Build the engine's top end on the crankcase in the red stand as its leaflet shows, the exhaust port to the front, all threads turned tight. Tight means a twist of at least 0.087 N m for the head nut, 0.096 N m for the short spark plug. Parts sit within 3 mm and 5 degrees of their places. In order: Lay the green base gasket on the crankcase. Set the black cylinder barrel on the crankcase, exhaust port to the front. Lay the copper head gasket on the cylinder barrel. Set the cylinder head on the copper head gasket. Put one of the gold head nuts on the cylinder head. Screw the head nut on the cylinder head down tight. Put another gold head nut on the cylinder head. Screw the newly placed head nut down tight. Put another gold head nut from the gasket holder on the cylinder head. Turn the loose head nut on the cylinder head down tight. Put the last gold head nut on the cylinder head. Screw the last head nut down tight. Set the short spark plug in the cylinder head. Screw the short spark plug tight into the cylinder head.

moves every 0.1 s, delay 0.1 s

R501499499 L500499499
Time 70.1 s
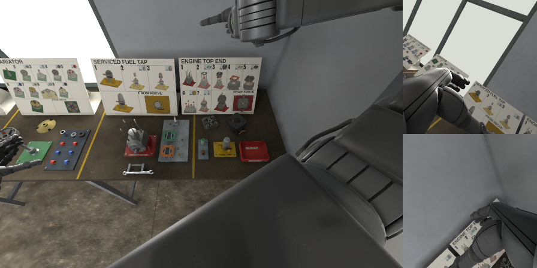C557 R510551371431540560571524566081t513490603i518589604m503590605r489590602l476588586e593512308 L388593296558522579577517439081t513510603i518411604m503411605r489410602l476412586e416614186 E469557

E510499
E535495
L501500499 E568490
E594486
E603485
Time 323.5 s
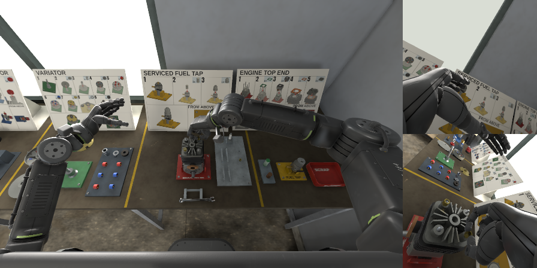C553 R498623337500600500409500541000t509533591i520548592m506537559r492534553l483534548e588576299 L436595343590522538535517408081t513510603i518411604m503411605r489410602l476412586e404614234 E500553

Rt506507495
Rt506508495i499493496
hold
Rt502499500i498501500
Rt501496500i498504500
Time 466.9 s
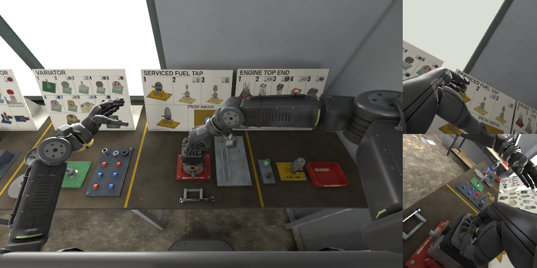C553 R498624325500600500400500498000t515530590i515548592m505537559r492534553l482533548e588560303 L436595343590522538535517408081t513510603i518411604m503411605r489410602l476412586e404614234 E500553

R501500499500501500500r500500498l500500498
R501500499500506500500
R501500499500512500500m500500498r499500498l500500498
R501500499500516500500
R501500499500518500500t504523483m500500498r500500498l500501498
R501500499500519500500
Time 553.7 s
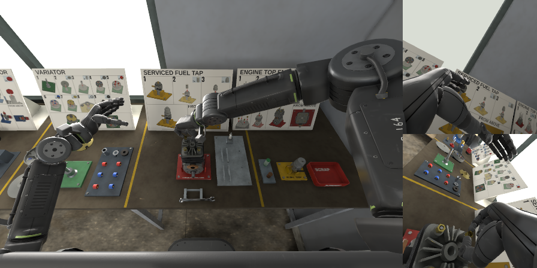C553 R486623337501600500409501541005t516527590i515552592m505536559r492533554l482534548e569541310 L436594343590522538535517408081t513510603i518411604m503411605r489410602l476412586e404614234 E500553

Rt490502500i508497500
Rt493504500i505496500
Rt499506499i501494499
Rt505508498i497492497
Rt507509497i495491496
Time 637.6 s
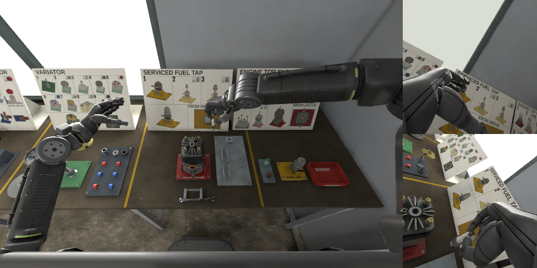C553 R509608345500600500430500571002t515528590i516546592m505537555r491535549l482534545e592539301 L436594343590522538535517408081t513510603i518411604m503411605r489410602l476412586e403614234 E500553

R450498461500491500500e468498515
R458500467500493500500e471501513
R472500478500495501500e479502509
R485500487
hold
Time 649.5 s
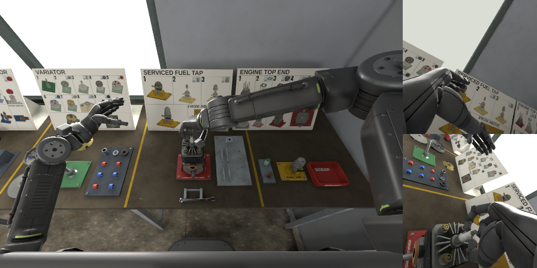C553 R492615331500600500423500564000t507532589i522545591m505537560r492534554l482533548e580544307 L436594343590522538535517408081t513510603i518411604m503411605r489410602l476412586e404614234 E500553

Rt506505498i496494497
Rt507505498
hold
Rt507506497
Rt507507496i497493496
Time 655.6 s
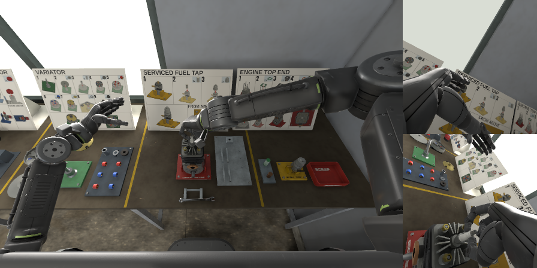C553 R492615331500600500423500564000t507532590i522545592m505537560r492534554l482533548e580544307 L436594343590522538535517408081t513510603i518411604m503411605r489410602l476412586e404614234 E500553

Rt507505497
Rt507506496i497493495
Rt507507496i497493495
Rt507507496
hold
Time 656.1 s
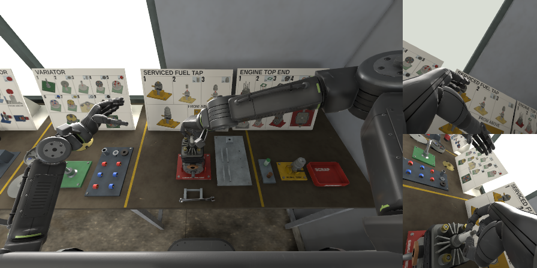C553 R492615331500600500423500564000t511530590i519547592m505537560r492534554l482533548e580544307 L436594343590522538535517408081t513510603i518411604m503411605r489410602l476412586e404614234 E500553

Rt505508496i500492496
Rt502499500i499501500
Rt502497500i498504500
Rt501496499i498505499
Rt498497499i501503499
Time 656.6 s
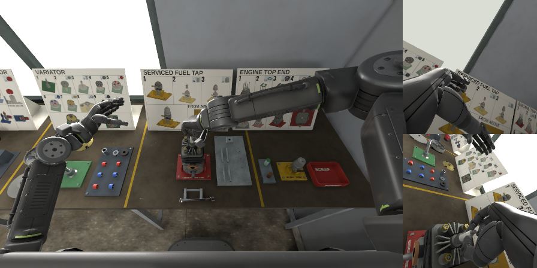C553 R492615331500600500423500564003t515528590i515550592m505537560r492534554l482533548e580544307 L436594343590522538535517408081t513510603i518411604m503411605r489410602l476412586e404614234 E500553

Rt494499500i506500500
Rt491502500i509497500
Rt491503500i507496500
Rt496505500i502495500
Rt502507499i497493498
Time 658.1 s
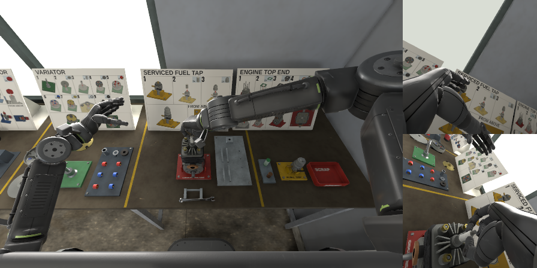C553 R492615331500600500423500564000t512530590i518548593m505537560r492534554l482533548e580544307 L436594343590522538535517408081t513510603i518411604m503411605r489410602l476412586e404614234 E500553

Rt503499499i498500499
Rt502497500i498503500
Rt502496500i498505500
Rt500497500i500503500
Rt495499500i504501500
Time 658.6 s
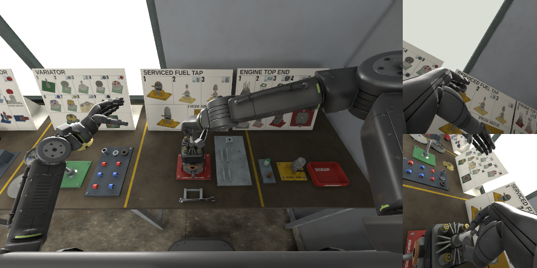C553 R492615331500600500423500564004t515527590i515551592m505537560r492534554l482533548e580544307 L436594343590522538535517408081t513510603i518411604m503411605r489410602l476412586e404614234 E500553

Rt491501500i507498500
Rt491503500i508497500
Rt494504499i504496499
Rt500506499i499494498
Rt505508498i495491497
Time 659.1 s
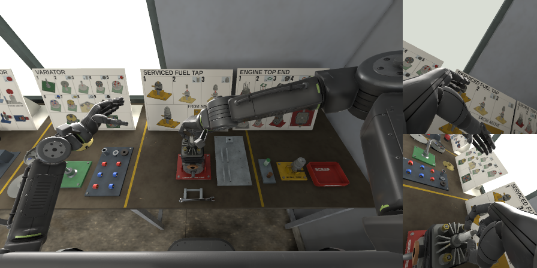C553 R492615331500600500423500564002t506528590i524549592m505537560r492534554l482533548e580544307 L436594343590522538535517408081t513510603i518411604m503411605r489410602l476412586e404614234 E500553

Rt507509497i495491496
Rt507505498i497494497
hold
Ri496494496
Rt507506497
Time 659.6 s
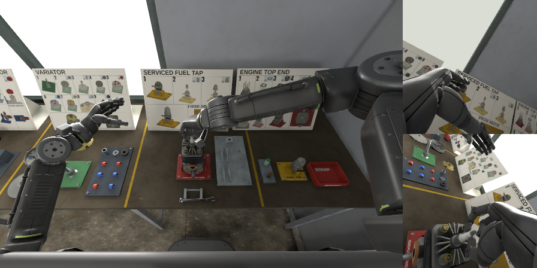C553 R492615331500600500423500564000t509531590i522546592m505537560r492534554l482533548e580544307 L436594343590522538535517408081t513510603i518411604m503411605r489410602l476412586e404614234 E500553

hold
Rt506507496
Rt506508496i499492496
hold
hold
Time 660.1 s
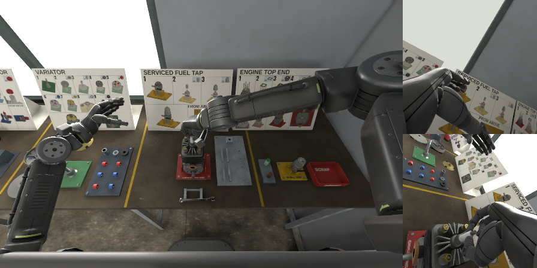C553 R492615331500600500423500564000t513530590i517548592m505537560r492534554l482533548e580544307 L436594343590522538535517408081t513510603i518411604m503411605r489410602l476412586e404614234 E500553

Rt502498499i500501499
Rt502496499i500504499
Rt501496499i500505499
Rt497498500i502503500
Rt492500500i506500500
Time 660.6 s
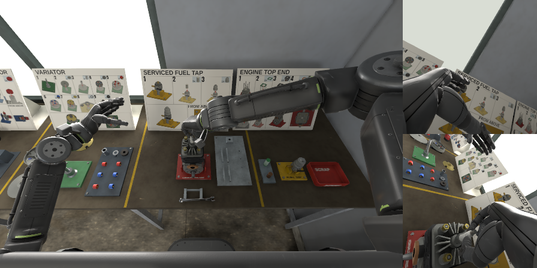C553 R492615331500600500423500564006t515526589i516552591m505537560r492534554l482533548e580544307 L436594343590522538535517408081t513510603i518411604m503411605r489410602l476412586e404614234 E500553

Rt490502500i508497500
Rt493504500i506496500
Rt498505500i501494500
Rt504508499i497492498
Rt507509498i495491497
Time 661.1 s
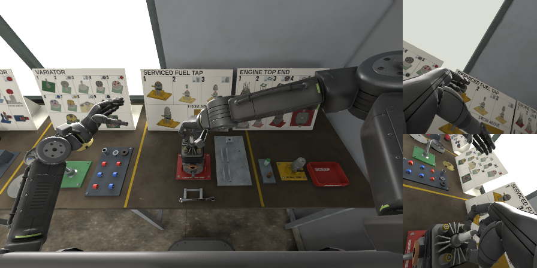C553 R492615331500600500423500564000t506530589i523547592m505537560r492534554l482533548e580544307 L436594343590522538535517408081t513510603i518411604m503411605r489410602l476412586e404614234 E500553

Rt507506499i496493497
Rt507505498
hold
Rt507506496i496494495
hold
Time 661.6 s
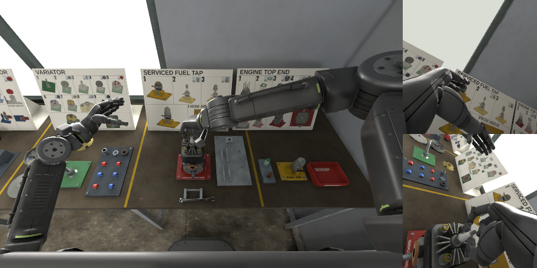C553 R492615331500600500423500564000t509532591i522546592m505537560r492534554l482533548e580544307 L436594343590522538535517408081t513510603i518411604m503411605r489410602l476412586e404614234 E500553

Rt507506496i496493495
Rt507507496
Ri497492496
hold
Rt502499499i498500499
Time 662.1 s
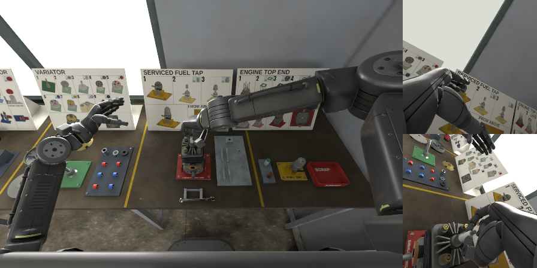C553 R492615331500600500423500564000t514530590i517548593m505537560r492534554l482533548e580544307 L436594343590522538535517408081t513510603i518411604m503411605r489410602l476412586e404614234 E500553

Rt501497499i500503499
Rt501496499i500505499
Rt498497500i501504500
Rt494499500i505501500
Rt491501500i508498500
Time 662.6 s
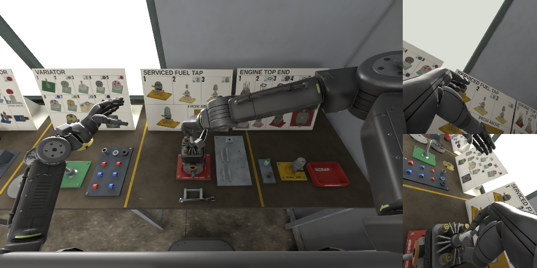C553 R492615331500600500423500564006t514526590i516552592m505537560r492534554l482533548e580544307 L436594343590522538535517408081t513510603i518411604m503411605r489410602l476412586e404614234 E500553

Rt491503500i507496500
Rt496504500i503495500
Rt502507499i499493498
Rt506509498i495491497
Rt507509497i495491496
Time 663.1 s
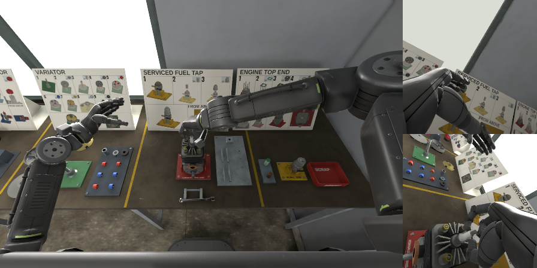C553 R492615331500600500423500564000t507532589i523546591m505537560r492534554l482533548e580544307 L436594343590522538535517408081t513510603i518411604m503411605r489410602l476412586e404614234 E500553

Rt506505499i496494497
Rt507505498
Rt507505497
hold
Rt507507496i497493495
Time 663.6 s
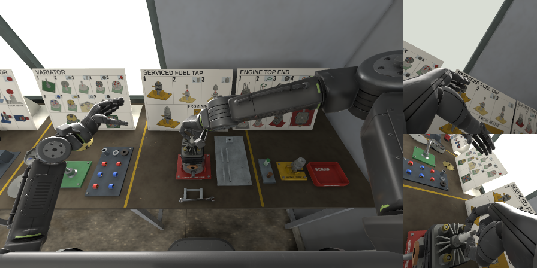C553 R492615331500600500423500564000t509531590i521546592m505537560r492534554l482533548e580544307 L436594343590522538535517408081t513510603i518411604m503411605r489410602l476412586e404614234 E500553

hold
Rt507507496i497493496
Ri497493496
hold
Rt502497499i497502499
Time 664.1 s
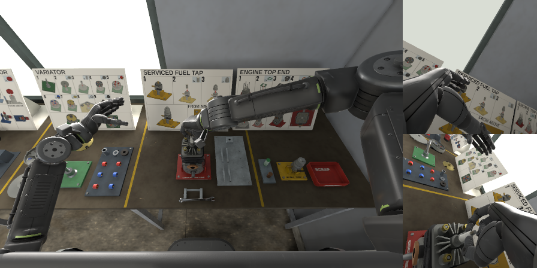C553 R492615331500600500423500564000t514530590i518548593m505537560r492534554l482533548e580544307 L436594343590522538535517408081t513510603i518411604m503411605r489410602l476412586e404614234 E500553

Rt502496499i498505499
Rt500496500
R501499499t496498500i503502500
Rt492500500i507499500
Rt490503500i508497500
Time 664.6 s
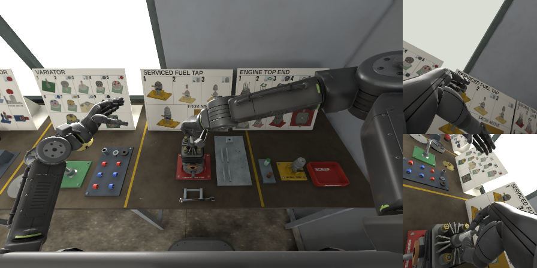C553 R492615331500600500423500564006t514526590i516552592m505537560r492534554l482533548e580544307 L436594343590522538535517408081t513510603i518411604m503411605r489410602l476412586e404614234 E500553

Rt493504500i505496500
Rt499506500i500494499
Rt505508498i496492497
Rt507509497i495491496
Rt507505498i496493497
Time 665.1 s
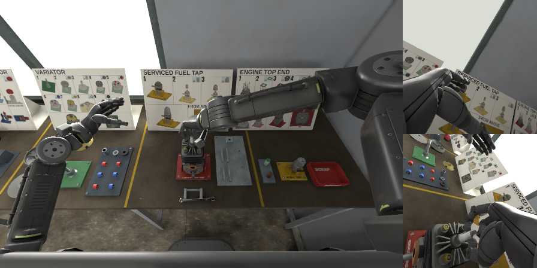C553 R492615331500600500423500564000t507532589i522546591m505537560r492534554l482533548e580544307 L436594343590522538535517408081t513510603i518411604m503411605r489410602l476412586e404614234 E500553

Rt507505498
hold
Rt507506497
Rt507507496i496493496
hold
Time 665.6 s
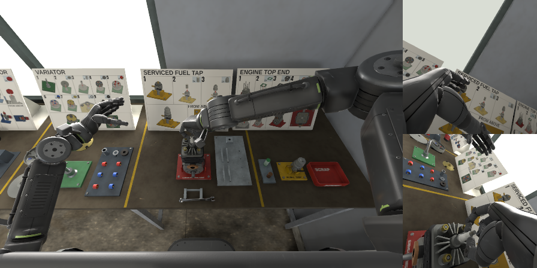C553 R492615331500600500423500564000t509531590i521546592m505537560r492534554l482533548e580544307 L436594343590522538535517408081t513510603i518411604m503411605r489410602l476412586e404614234 E500553

Rt507507495i497493495
hold
Ri501492496
Rt501499500i499501500
Rt501497500i499504500
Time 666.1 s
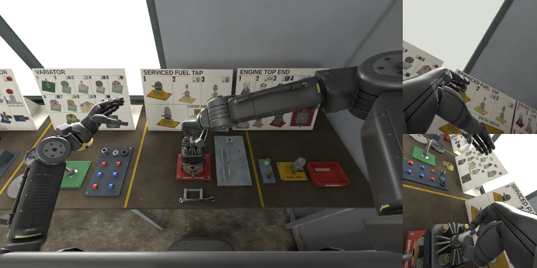C553 R492615331500600500423500564000t515530590i516548592m505537560r492534554l482533548e580544307 L436594343590522538535517408081t513510603i518411604m503411605r489410602l476412586e404614234 E500553

Rt501496500i499505500
Rt498498500i502503500
Rt493499500i506500500
Rt490502500i508497500
Rt491503500
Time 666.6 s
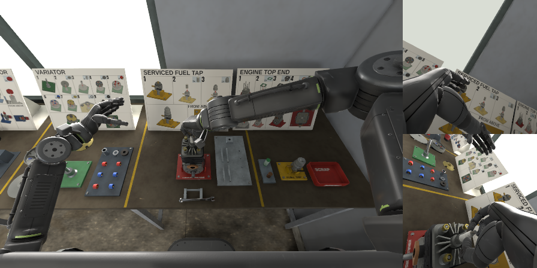C553 R492615331500600500423500564006t513526590i518552592m505537560r492534554l482533548e580544307 L436594343590522538535517408081t513510603i518411604m503411605r489410602l476412586e404614234 E500553

Rt497505499i502495499
Rt503507499i498493498
Rt507509497i495491496
Rt507506499
Rt506505498i496494497
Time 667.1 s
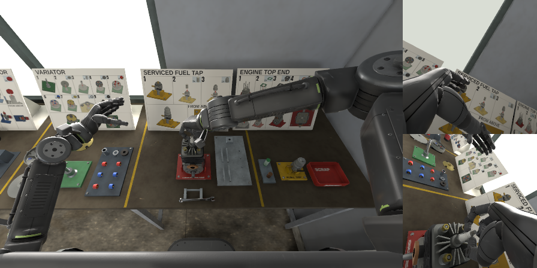C553 R492615331500600500423500564000t507532590i522546592m505537560r492534554l482533548e580544307 L436594343590522538535517408081t513510603i518411604m503411605r489410602l476412586e404614234 E500553

Rt507505497
hold
Rt507506496
hold
Rt506507496i497493495
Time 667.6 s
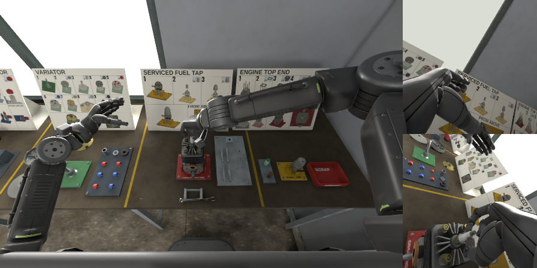C553 R492615331500600500423500564000t511530590i520547592m505537560r492534554l482533548e580544307 L436594343590522538535517408081t513510603i518411604m503411605r489410602l476412586e404614234 E500553

Rt506508496
hold
Rt503499500i500500499
Rt502497500i500503500
Rt501496500i499505500
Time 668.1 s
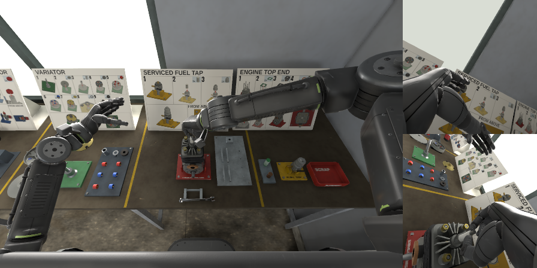C553 R492615331500600500423500564001t515529590i515549592m505537560r492534554l482533548e580544307 L436594343590522538535517408081t513510603i518411604m503411605r489410602l476412586e404614234 E500553

Rt499497500i501503500
Rt495499500i504501500
Rt491501500i508498500
Rt491503500i508497500
Rt494504499i504496499
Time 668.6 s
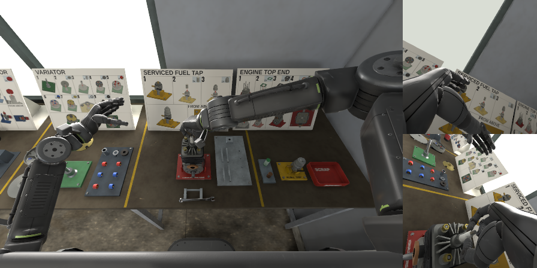C553 R492615331500600500423500564006t511526590i519552592m505537560r492534554l482533548e580544307 L436594343590522538535517408081t513510603i518411604m503411605r489410602l476412586e404614234 E500553

Rt500506499i499494499
Rt505509498i495491497
Rt507509497i495491496
Rt507505498i497494497
hold
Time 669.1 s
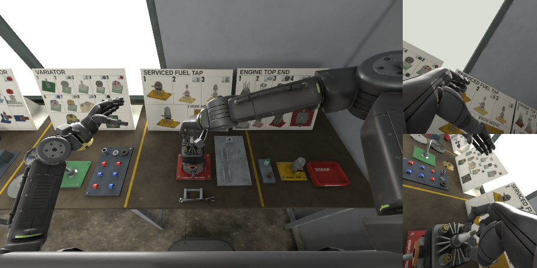C553 R492615331500600500423500564000t507532590i522545592m505537560r492534554l482533548e580544307 L436594343590522538535517408081t513510603i518411604m503411605r489410602l476412586e404614234 E500553

Rt507505497i496494496
Rt507505497
Rt508506497
Rt507507496i497493496
Rt507507496
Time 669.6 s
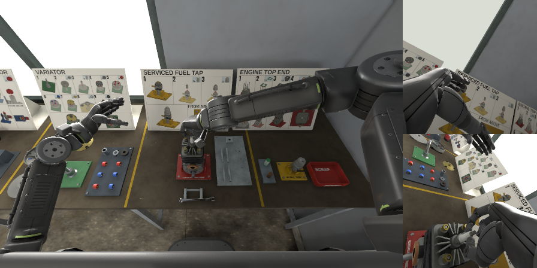C553 R492615331500600500423500564000t510530590i519547592m505537560r492534554l482533548e580544307 L436594343590522538535517408081t513510603i518411604m503411605r489410602l476412586e404614234 E500553

Rt506508496
hold
Rt502498499i499502499
Rt502496499i499505499
Rt501496500
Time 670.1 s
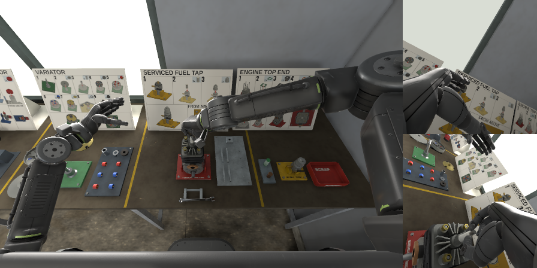C553 R492615331500600500423500564002t515529590i516549592m505537560r492534554l482533548e580544307 L436594343590522538535517408081t513510603i518411604m503411605r489410602l476412586e404614234 E500553

Rt497498500i502502500
Rt492500500i506499500
Rt490502500i508497500
Rt493504500i506496500
Rt498505500i501495500
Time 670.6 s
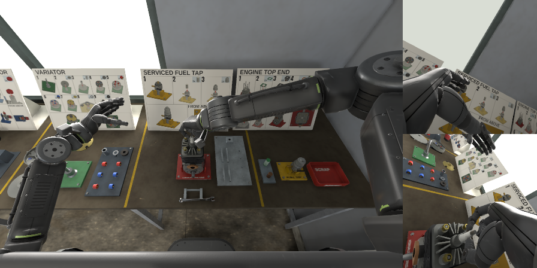C553 R492615331500600500423500564005t509527590i521551592m505537560r492534554l482533548e580544307 L436594343590522538535517408081t513510603i518411604m503411605r489410602l476412586e404614234 E500553

Rt504508499i497492498
Rt507509497i495491496
Rt507506498i496493497
hold
Rt507505497i496494496
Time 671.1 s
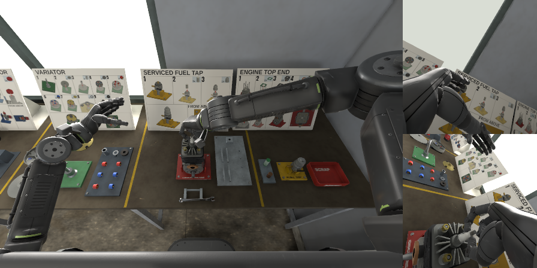C553 R492615331500600500423500564000t508532590i522545592m505537560r492534554l482533548e580544307 L436594343590522538535517408081t513510603i518411604m503411605r489410602l476412586e404614234 E500553

hold
Rt507506496i496494495
Rt507507496
Ri497493496
Rt506508496
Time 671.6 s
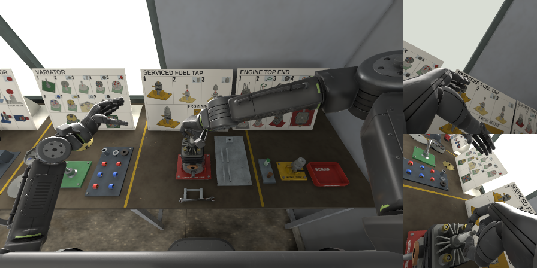C553 R492615331500600500423500564000t511530590i519547592m505537560r492534554l482533548e580544307 L436594343590522538535517408081t513510603i518411604m503411605r489410602l476412586e404614234 E500553

hold
Rt503499499i498500499
Rt502497499i497503499
Rt502496499i498505499
Rt499497500i501503500
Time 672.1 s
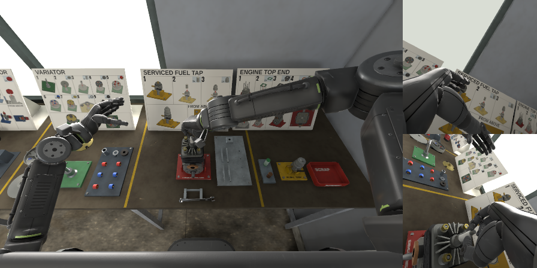C553 R492615331500600500423500564003t515528590i515550592m505537560r492534554l482533548e580544307 L436594343590522538535517408081t513510603i518411604m503411605r489410602l476412586e404614234 E500553

R501500499t494499500i505501500
Rt491501500i508498500
Rt491503500i507497500
Rt495504500i503495500
Rt501507499i498493498
